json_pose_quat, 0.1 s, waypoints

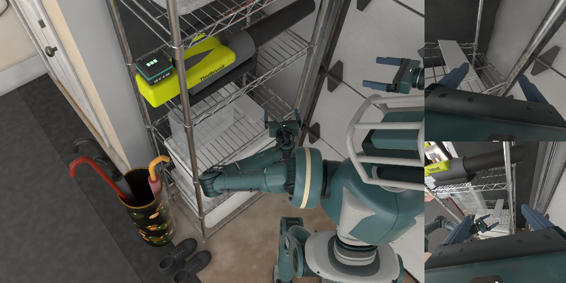R 401 3 428, 43 84 -32, 89 -46 0, 110. L 453 257 115, 97 9 -22, 11 -99 8, 110. Camera -470 395 1284, 54 9 -84, 12 -99 -3
{"right": {"position": [0.401, 0.003, 0.428], "rotation": [0.302, -0.694, -0.424, -0.497], "gripper": 0.110}, "left": {"position": [0.453, 0.257, 0.115], "rotation": [0.002, -0.780, -0.067, -0.623], "gripper": 0.110}}

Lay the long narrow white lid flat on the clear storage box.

{"left": {"position": [0.454, 0.269, 0.108], "rotation": [0.059, -0.788, -0.128, -0.599]}}
